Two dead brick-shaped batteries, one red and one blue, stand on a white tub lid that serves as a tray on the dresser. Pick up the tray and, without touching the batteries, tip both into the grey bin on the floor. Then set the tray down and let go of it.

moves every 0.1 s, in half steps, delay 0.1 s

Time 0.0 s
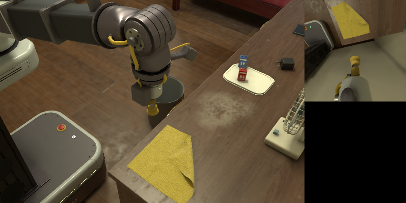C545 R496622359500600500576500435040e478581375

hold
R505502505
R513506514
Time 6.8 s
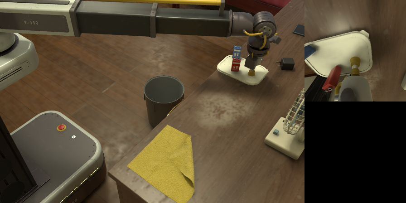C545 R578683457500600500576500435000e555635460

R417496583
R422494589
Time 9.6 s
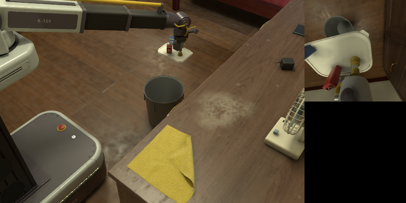C545 R529748567500600500576500435000e507689557

R499618504
R499618502
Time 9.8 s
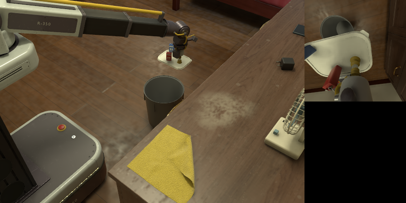C545 R529760568500600500576500435000e508700558

R500616500
R500612500
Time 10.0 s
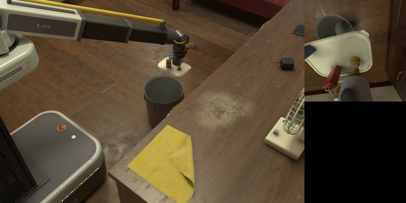C545 R529772568500600500576500435000e508711558

R500596500
R500578500
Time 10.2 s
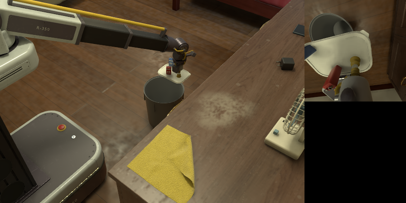C545 R529783568500600500576500435000e509721559

R500554500
R500534500
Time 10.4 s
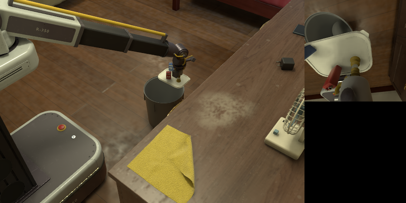C545 R529791568500600500576500435000e509729559

hold
R500504500
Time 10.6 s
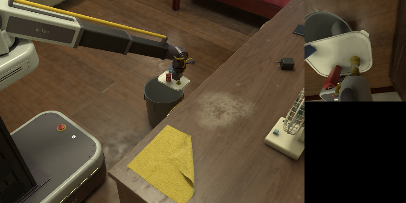C545 R529794568500600500576500435000e509732559

hold
hold
R500500500493500494500
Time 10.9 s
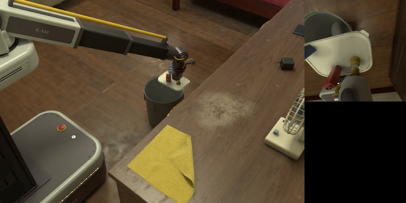C545 R529794568500600500576500435000e509733559

R500502500485500488500
R500506500476500481500
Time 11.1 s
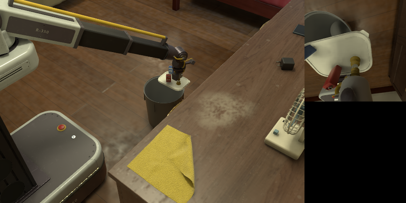C545 R529794568503600497576496435000e509733559

R500508500471500478500
R500508500468500475500
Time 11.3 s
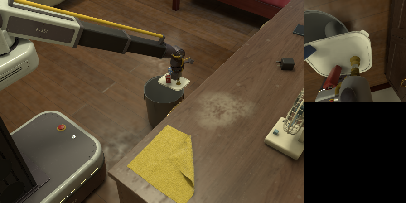C545 R529795568509599488575485436000e506734563

R500508500468500473500
R500508500468500473500
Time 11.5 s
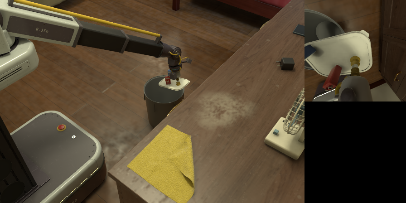C545 R529796568518596477573471438000e502736567

R500508500468500475500
R500506500468500475500
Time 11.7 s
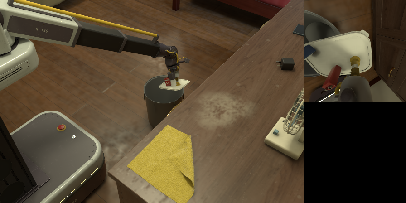C545 R529796568527590467570458442000e499739572

R500508500469500475500
R500508500469500475500
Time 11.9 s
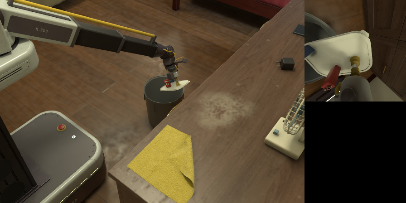C545 R529797568535584457565446447000e495742576

R500508500469500475500
R500506500471500478500
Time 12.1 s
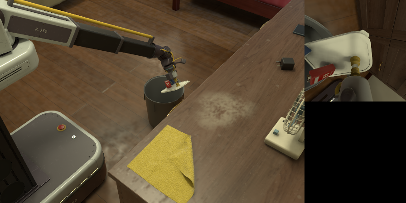C545 R529798568542575449560435453000e493746580

R499506502478500482500
R500502500486500490500
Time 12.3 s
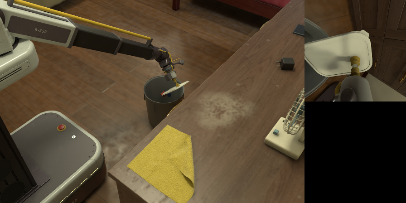C545 R529799568547567442555427460000e490751583

hold
hold
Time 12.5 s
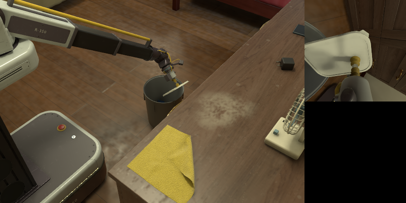C545 R529799568549563440553424463000e489754585

hold
hold
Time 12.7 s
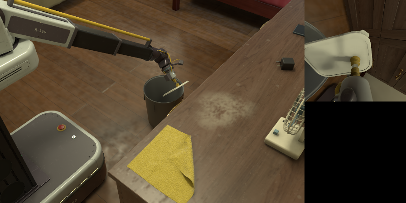C545 R529799568549563440553423463000e489754585

hold
R500488500504500501500
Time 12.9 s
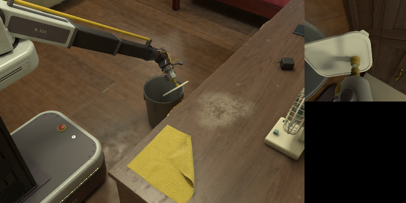C545 R529799568549563440553424463000e489754585

R500472500509500506500
R500442500515500512500
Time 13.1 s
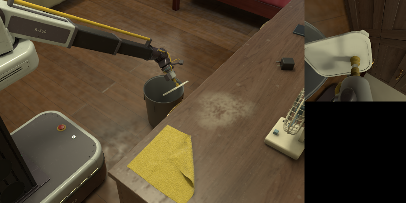C545 R529798568549564441553424462000e489753585

R500416500520500518500
R501394498527500522500
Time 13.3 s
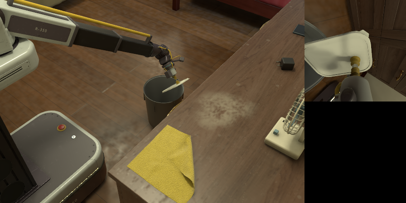C545 R529791568545570444557429458000e490747583

R501386498531500523500
R500380500531500525500
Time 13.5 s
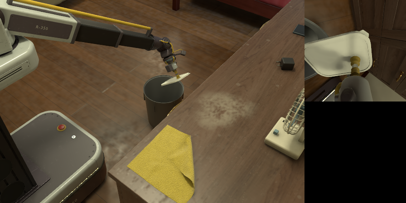C545 R529781568540578451562438452000e491734580

R500378500531500525500
R502380499531500525500
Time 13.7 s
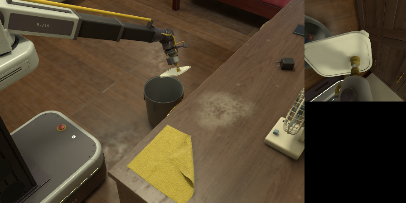C545 R529769568533586460567449446000e494720576

R503380497531500525500
R504380493531500525500
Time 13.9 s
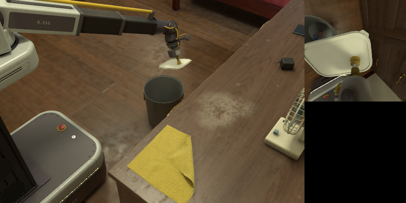C545 R529757568525592469571461441000e496706572

R503380490531500525500
R504382485531500525500
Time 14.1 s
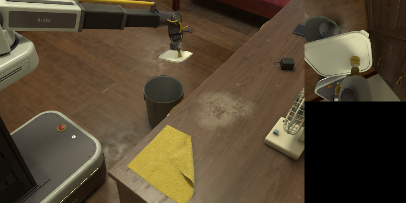C545 R529745567517596479574474438000e500693567

R505382483531500525500
R508384477526500519500
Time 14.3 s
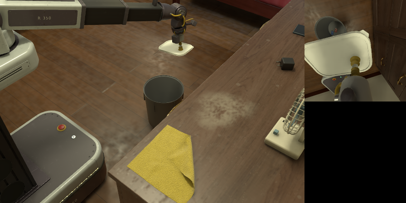C545 R530733566508599489575487436000e503682562

R509386474517500513500
R511388466
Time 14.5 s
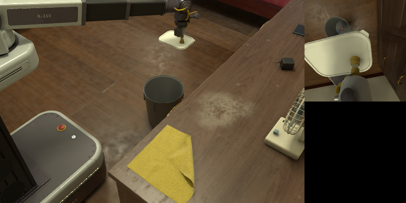C545 R530722563502600498576497435000e506671556

R513390458503500503500
R516394448
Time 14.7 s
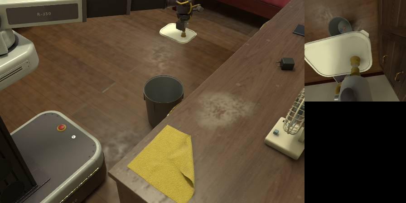C545 R532710560500600500576500435000e508661551

R519398439
R523408430
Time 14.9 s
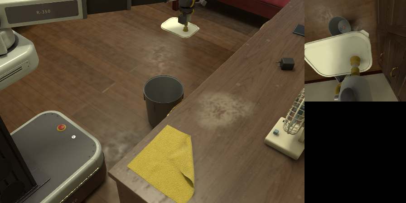C545 R533700555500600501576500435000e510652547

R526420418
R532436407
